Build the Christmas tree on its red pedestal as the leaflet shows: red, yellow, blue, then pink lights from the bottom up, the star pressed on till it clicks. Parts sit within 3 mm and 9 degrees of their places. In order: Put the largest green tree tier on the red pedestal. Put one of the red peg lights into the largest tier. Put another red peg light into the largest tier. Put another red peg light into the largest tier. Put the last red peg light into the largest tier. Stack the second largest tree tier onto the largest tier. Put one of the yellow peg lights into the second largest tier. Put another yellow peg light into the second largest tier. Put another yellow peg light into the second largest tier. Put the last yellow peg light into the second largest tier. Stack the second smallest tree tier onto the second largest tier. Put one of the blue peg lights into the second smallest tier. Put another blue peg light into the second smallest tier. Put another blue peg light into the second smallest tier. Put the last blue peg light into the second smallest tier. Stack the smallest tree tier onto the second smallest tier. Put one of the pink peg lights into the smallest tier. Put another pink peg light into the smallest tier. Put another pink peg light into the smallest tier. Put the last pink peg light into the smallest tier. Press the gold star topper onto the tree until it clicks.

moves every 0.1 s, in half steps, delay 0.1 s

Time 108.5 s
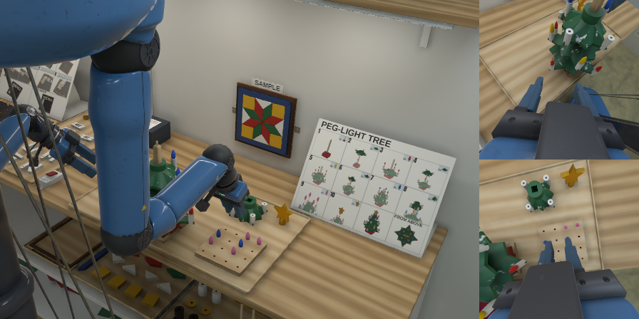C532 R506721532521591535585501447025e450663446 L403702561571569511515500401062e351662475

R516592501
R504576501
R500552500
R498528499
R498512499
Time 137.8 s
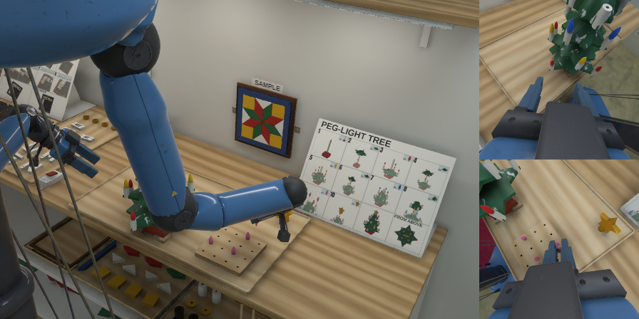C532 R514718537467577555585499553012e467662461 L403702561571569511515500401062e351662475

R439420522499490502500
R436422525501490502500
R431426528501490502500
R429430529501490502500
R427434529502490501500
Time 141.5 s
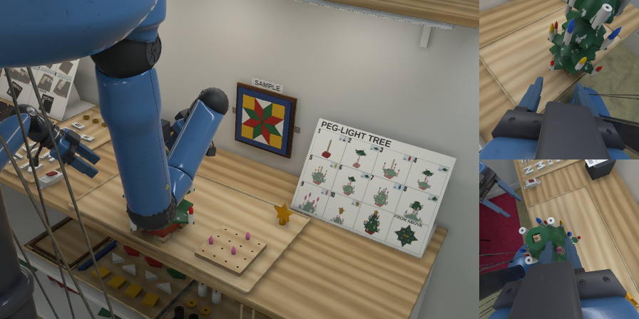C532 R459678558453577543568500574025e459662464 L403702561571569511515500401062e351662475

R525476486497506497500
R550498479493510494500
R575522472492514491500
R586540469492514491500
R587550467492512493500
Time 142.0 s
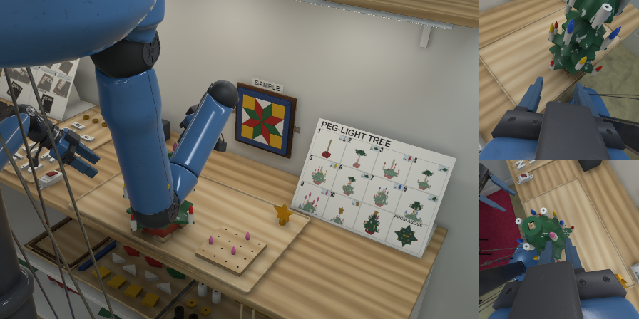C532 R473678553461581543574500567025e460662463 L403702561571569511515500401062e351662475

R582558470492512493500
R576568474492512493500
R571574479492510493500
R566578480493510494500
R561584482493512494500
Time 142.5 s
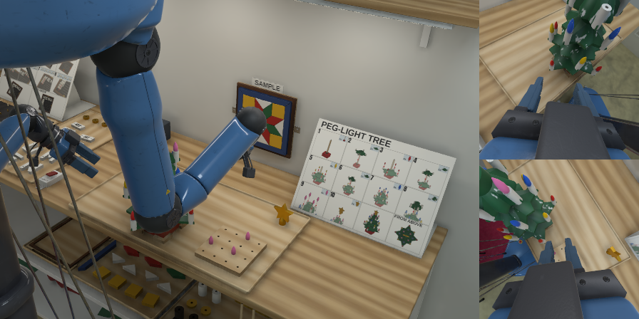C532 R494696545469586540580501559025e462662462 L403702561571569511515500401062e351662475

R557588483493512494500
R550590485493510494500
R545592488493510494500
R536596490493510494500
R531596492493510494500
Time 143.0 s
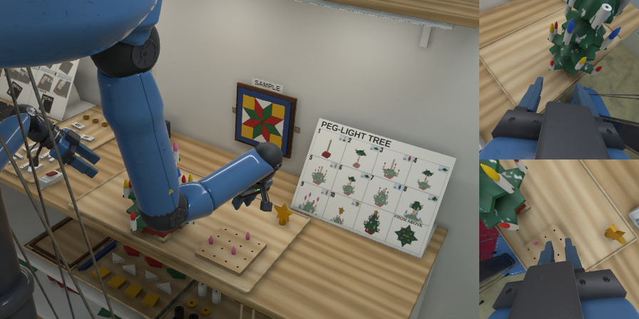C532 R508721541477590538586501551025e466661464 L403702561571569511515500401062e351662475

R518590495495508494500
R507578498
R502552501499502498500
R500528500
R500512500
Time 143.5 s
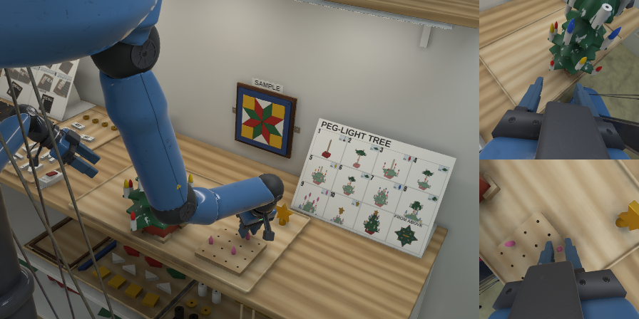C532 R512742540481591536588500547025e469660467 L403702561571570511515500401062e351662475

hold
hold
R499498498
R497500497500502500475
hold
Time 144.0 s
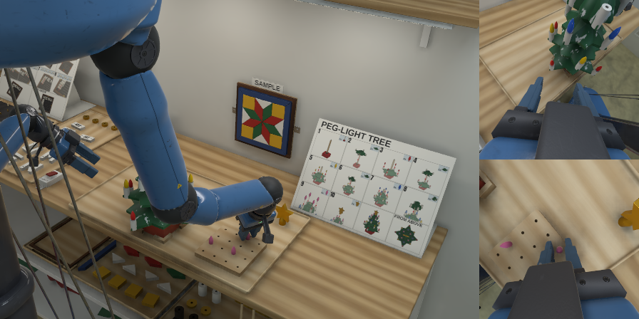C532 R512742540481592536588500547025e469661467 L403702561571569511515500401062e351662475

hold
hold
hold
hold
R500496500
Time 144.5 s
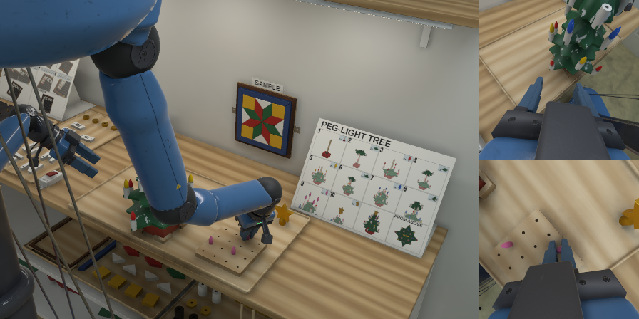C532 R511743540481591536589500546012e469661467 L403702561571569511515500401062e351662475

R500486500
R500472500
R498452499
R494436500
R482420503500502500500
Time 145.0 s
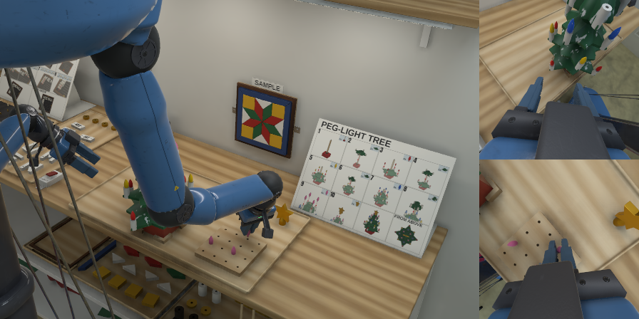C532 R511734540482592536589500546012e466661464 L403702561571569511515500401062e351662475

R467410505500504500500
R455412506499504502500
R444416507501504502500
R437420509501504502500
R433426510499504502500
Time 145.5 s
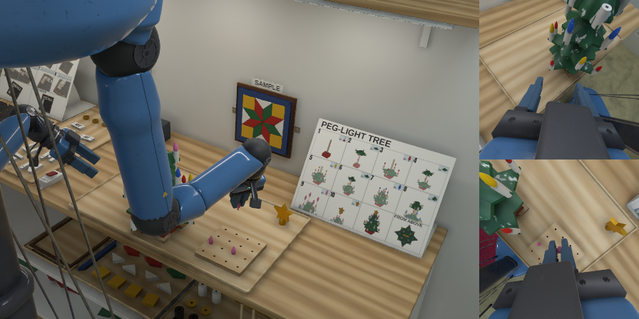C532 R500710541483591537591499542012e459663458 L403702561571569511515500401062e351662475

R429430508499504502500
R427432508501504502500
R423434507501504502500
R421436506500504500500
R419440506500504500500
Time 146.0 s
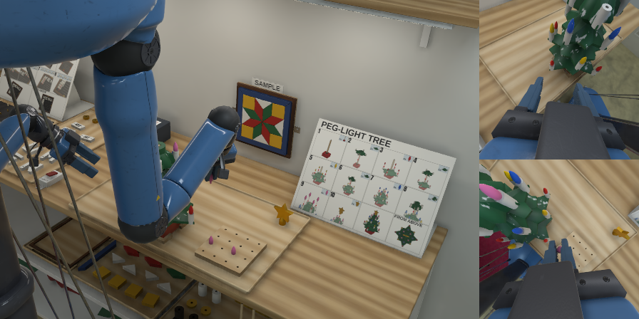C532 R480691543485591538592499538012e455663454 L403702561571569511515500401062e351662475

R417442507499504502500
R415446507499506502500
R415450505499506502500
R425466501501504502500
R439484501501504502500
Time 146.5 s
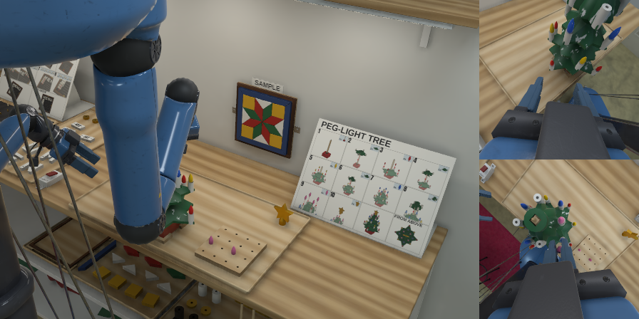C532 R457676545487591538594499533012e454663454 L403702561571570511515500401062e351662475

R463500500499504502500
R484506499500504500500
R494506500
hold
hold
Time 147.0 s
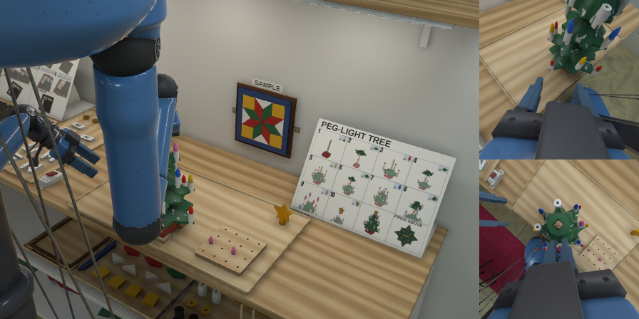C532 R450677545488591539595500530012e454663453 L403702561571569511515500401062e351662475

R500500500
hold
R499502498
R499506498
R499508498
R500510500
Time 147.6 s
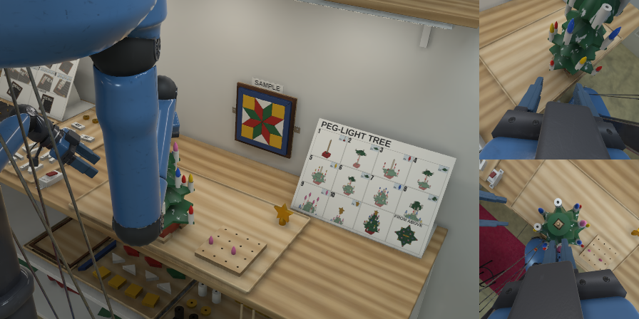C532 R450678544488591539595500530012e454663452 L403702561571569511515500401062e351662475

R500512500
R500512500
R502512501
R504512501
hold
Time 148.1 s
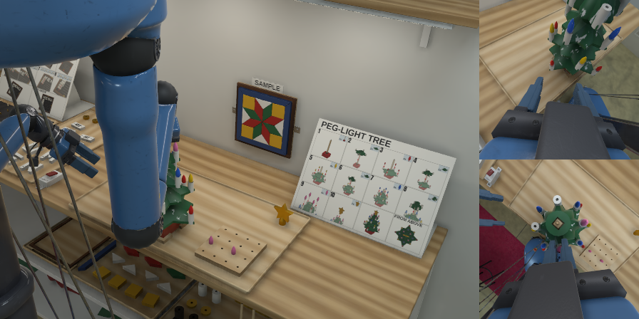C532 R450681544488591539595500530012e453663450 L403702561571569511515500401062e351662475

hold
hold
R500500500500500500513
hold
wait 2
R500498500
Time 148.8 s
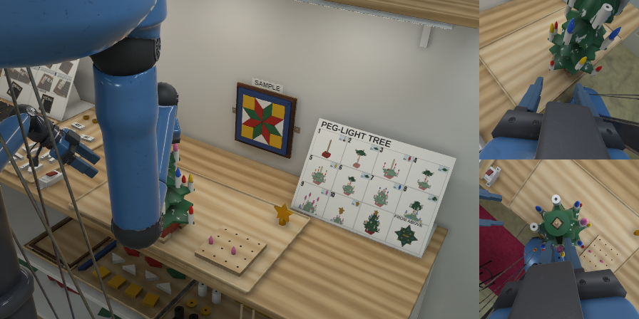C532 R450682544488591539595500530025e453663450 L403702561571569511515500401062e351662475

R501484498
R501470496
R507460496
R518458497498502499500
R544478500496504499500
